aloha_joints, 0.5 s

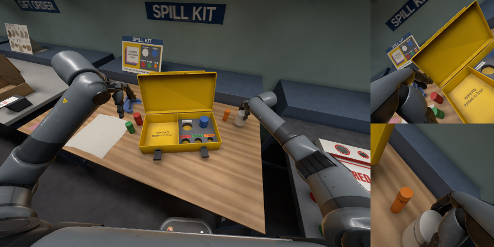R joints 42 42 -35 63 43 -52 21, 738 -347 104, 0 -1 -100, 100 0 0, 58, tips 17 7 124, 27 82 125, 6 81 125, -13 42 57. L joints 21 57 -5 133 49 -97 43, 519 269 334, 0 0 -100, -100 0 0, 96, tips 17 13 122, 29 -106 123, 6 -107 125, -13 -40 67. Torso joints 716. Base. Head 3 48. Camera 130 4 669, 67 3 -74, 5 -100 0
[0.364, 0.996, -0.082, 2.329, 0.857, -1.700, 0.750, 1.00, 0.017, 0.013, 0.122, 0.029, -0.106, 0.123, 0.006, -0.107, 0.125, -0.013, -0.040, 0.067, 0.736, 0.727, -0.608, 1.108, 0.757, -0.912, 0.361, 0.60, 0.017, 0.007, 0.124, 0.027, 0.082, 0.125, 0.006, 0.081, 0.125, -0.013, 0.042, 0.057, 0.716, 0.000, 0.000, 0.000, 0.051, 0.838]

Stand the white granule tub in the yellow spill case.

[0.362, 0.996, -0.080, 2.331, 0.857, -1.700, 0.750, 1.00, 0.017, 0.013, 0.122, 0.029, -0.106, 0.123, 0.006, -0.107, 0.125, -0.013, -0.040, 0.067, 0.691, 0.832, -0.534, 1.432, 0.749, -1.124, 0.468, 0.45, 0.019, 0.035, 0.120, 0.026, 0.068, 0.123, 0.006, 0.067, 0.121, -0.013, 0.041, 0.058, 0.716, 0.000, 0.000, 0.000, 0.051, 0.838]
